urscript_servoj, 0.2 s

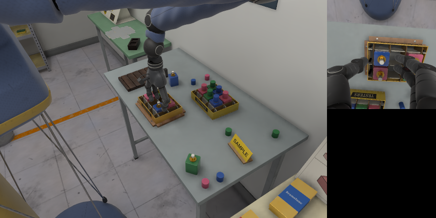R joints 86 32 -118 118 -63 -16 97, 570 -119 86, -1 2 -100, 26 96 2, 68, tips 0 -46 177, 15 44 178, -15 44 179. Torso joints 880. Base. Camera 39 -762 748, 50 58 -65, 71 -70 -8
servoj([1.5031, 0.5653, -2.0677, 2.0549, -1.0955, -0.2830, 1.6977])
rq_move(141)
set_thumb([0.000, -0.046, 0.177])
set_index([0.015, 0.044, 0.178])
set_middle([-0.015, 0.044, 0.179])
set_torso([0.880])
set_base([0.000, 0.000, 0.0000])

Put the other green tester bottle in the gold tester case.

servoj([1.5415, 0.5877, -2.0536, 2.0973, -1.1225, -0.2553, 1.6933])
rq_move(131)
set_thumb([0.000, -0.049, 0.177])
set_index([0.015, 0.047, 0.178])
set_middle([-0.015, 0.047, 0.179])
set_base([0.000, 0.000, -0.0002])
